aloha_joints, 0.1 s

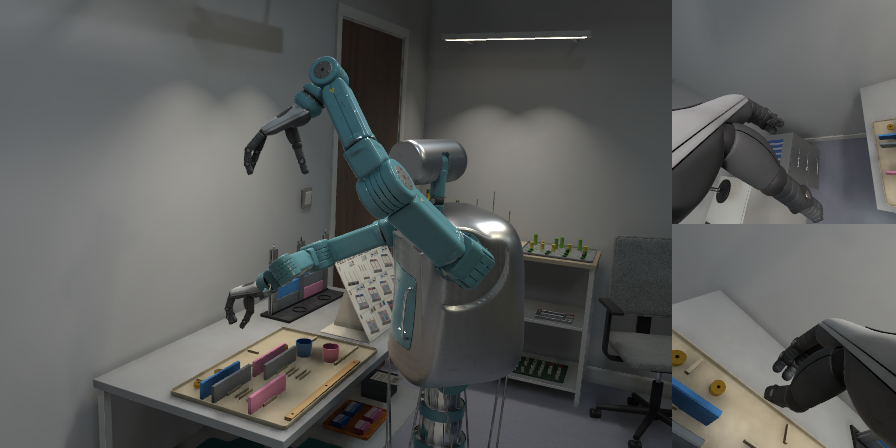R joints 69 20 -74 95 17 -107 95, 564 -139 161, 16 -13 -98, 79 -58 21, 19, tips 15 30 125, 22 64 126, 4 64 125. L joints 132 26 -63 70 79 -115 42, 478 184 624, 0 0 -100, -100 0 0, 96, tips 15 12 123, 21 -106 124, 4 -106 125. Torso joints 348. Base. Camera 550 1477 750, -15 -97 -18, -99 15 4
[2.297, 0.445, -1.093, 1.221, 1.384, -2.009, 0.731, 1.00, 0.015, 0.012, 0.123, 0.021, -0.106, 0.124, 0.004, -0.106, 0.125, 1.211, 0.352, -1.298, 1.658, 0.292, -1.870, 1.651, 0.20, 0.015, 0.030, 0.125, 0.022, 0.064, 0.126, 0.004, 0.064, 0.125, 0.348, 0.000, 0.000, 0.000]

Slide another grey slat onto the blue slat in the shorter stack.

[2.295, 0.446, -1.092, 1.223, 1.385, -2.008, 0.732, 1.00, 0.015, 0.012, 0.123, 0.021, -0.106, 0.124, 0.004, -0.106, 0.125, 1.192, 0.197, -1.344, 1.486, 0.246, -1.826, 1.695, 0.21, 0.015, 0.029, 0.125, 0.022, 0.064, 0.126, 0.004, 0.064, 0.126, 0.348, 0.000, 0.000, 0.000]
